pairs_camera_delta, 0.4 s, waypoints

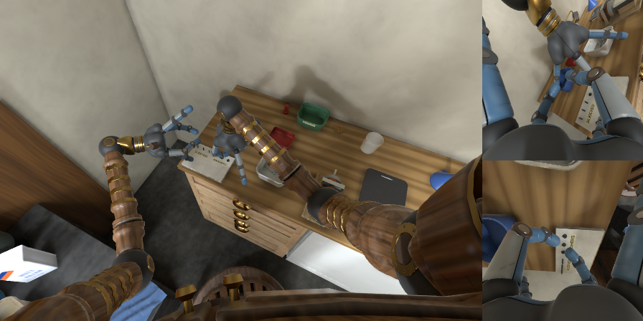R -40 -28 992, -1 48 88, -93 32 -19, 21, tips 0 -20 163, 146 0 158, 0 20 163, -146 0 157. L -175 -90 891, 94 -16 30, 30 81 -50, 23, tips 0 21 179, 146 0 157, 0 -21 179, -146 0 158. Base. Head -13 58. Camera 910, 0 -52 -85

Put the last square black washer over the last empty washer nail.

R: position x=+133 y=-19 z=-92 rotation rx=+17.5 ry=-3.1 rz=+1.9 grip=+1 thumb thumb_x=+0 thumb_y=+0 thumb_z=+0 index index_x=+0 index_y=+0 index_z=+0 middle middle_x=+0 middle_y=+0 middle_z=+0 ring ring_x=+0 ring_y=+0 ring_z=+0 | L: position x=+1 y=+0 z=-1 rotation rx=+0.0 ry=-0.1 rz=+0.0 grip=-1 thumb thumb_x=+0 thumb_y=+0 thumb_z=+0 index index_x=+0 index_y=+0 index_z=+0 middle middle_x=+0 middle_y=+0 middle_z=+0 ring ring_x=+0 ring_y=+0 ring_z=+0 | base forward=+0 left=+0 turn_left=+0.0 | head pan=+0.1 tilt=+0.0
